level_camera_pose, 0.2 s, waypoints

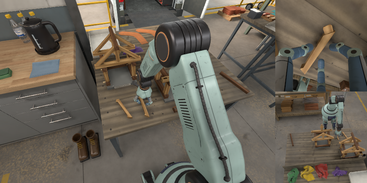R 41 714 463, 0 100 0, 96 0 29, 44, tips 0 -30 146, 26 15 146, -26 15 146. Base. Head -17 53. Camera 1526, 0 80 61, 100 0 0
R510679366500600500596500529044t500500500i500500500m500500500 B500500500 E500500

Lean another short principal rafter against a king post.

R510683366499600499596501528037
